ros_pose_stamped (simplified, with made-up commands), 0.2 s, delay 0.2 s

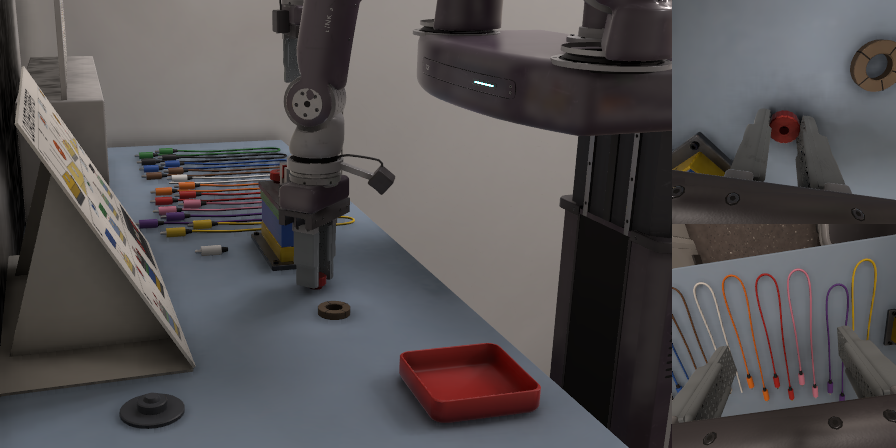R 234 -413 1059, 0 0 -100, 0 100 0, 94. L 343 4 870, 0 1 -100, 75 66 0, 27. Base. Camera 671 1015 1264, -32 -90 -29, -94 33 1
right_pose: {position: {x: 0.2345, y: -0.4131, z: 1.0587}, orientation: {x: 0.000, y: -1.000, z: 0.000, w: 0.001}}
right_gripper: {position: 0.0940}
left_pose: {position: {x: 0.3430, y: 0.0036, z: 0.8701}, orientation: {x: -0.414, y: -0.910, z: -0.002, w: 0.002}}
left_gripper: {position: 0.0269}
base: {forward: 0.0000, left: 0.0000, turn_left: 0.000}

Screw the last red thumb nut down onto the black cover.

right_pose: {position: {x: 0.2343, y: -0.4133, z: 1.0587}, orientation: {x: 0.000, y: -1.000, z: 0.000, w: 0.001}}
left_pose: {position: {x: 0.3427, y: -0.0002, z: 0.8905}, orientation: {x: -0.398, y: -0.917, z: -0.001, w: 0.000}}
left_gripper: {position: 0.0235}
